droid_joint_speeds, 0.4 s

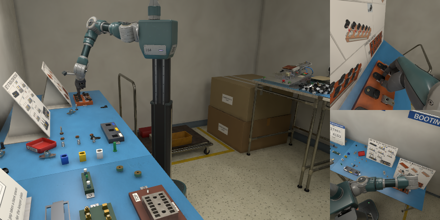R joints 69 119 -131 106 -133 61 -26, -14 -612 951, -2 -3 -100, -78 -63 3, 1, tips 15 37 124, 16 60 125, 7 45 63, -10 43 56, -22 42 50. Torso joints 880. Base. Camera 1518 475 1389, -92 -26 -30, -27 96 1

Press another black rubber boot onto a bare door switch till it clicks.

[0.02, -0.05, -0.06, -0.04, 0.00, -0.03, 0.03, 1.00, 0.000, 0.000, 0.000, 0.000, 0.000, 0.000, 0.000, 0.000, 0.000, 0.000, 0.000, 0.000, 0.000, 0.000, 0.000, 0.000, 0.000, 0.000, 0.000]
